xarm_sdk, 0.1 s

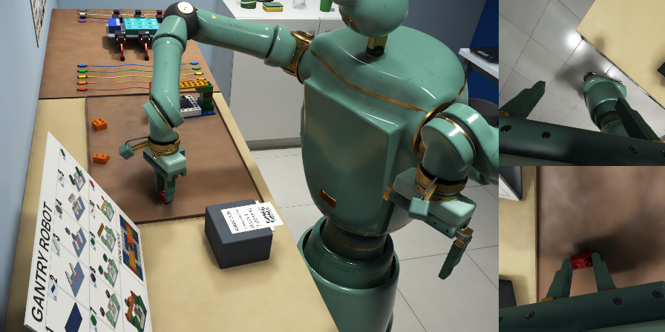R 530 -175 847, 0 1 -100, 7 -100 -1, 31. L 360 356 1038, 0 0 -100, 9 -100 0, 110. Base. Camera 943 635 1563, -52 -64 -57, -81 58 9
right.set_servo_cartesian([530.0, -175.5, 847.5, -179.4, -0.2, 3.8])
right.set_gripper_position(237)
left.set_servo_cartesian([360.1, 355.5, 1037.6, -179.9, -0.1, 5.3])
left.set_gripper_position(850)
base.move(0.0, 0.0, 0.0)

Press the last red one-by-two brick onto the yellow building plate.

right.set_servo_cartesian([517.5, -190.2, 856.9, -179.4, -0.2, 3.5])
right.set_gripper_position(0)
base.move(-0.1, -0.1, 0.0)
